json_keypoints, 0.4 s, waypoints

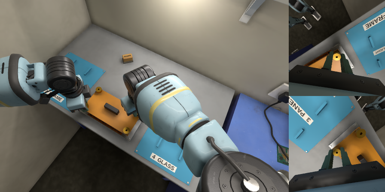R 519 -16 55, -2 0 -100, -81 58 1, 23. L 459 183 55, 1 0 -100, 79 61 0, 23. Base. Camera 309 -101 624, 44 14 -89, 39 -92 4
{"right": {"points": [521.3, -15.8, 175.5, 537.1, -28.5, 55.2, 501.8, -3.2, 55.7]}, "left": {"points": [458.8, 183.1, 174.7, 476.7, 195.9, 54.7, 442.3, 169.3, 54.6]}, "base": [0.0, 0.0, 0.000]}

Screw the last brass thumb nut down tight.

{"right": {"points": [522.6, -15.8, 175.5, 520.8, -31.0, 55.5, 520.4, -0.7, 55.5]}, "left": {"points": [458.4, 180.6, 174.7, 474.3, 175.6, 54.9, 445.1, 183.8, 54.5]}, "base": [-0.1, 0.0, 0.000]}
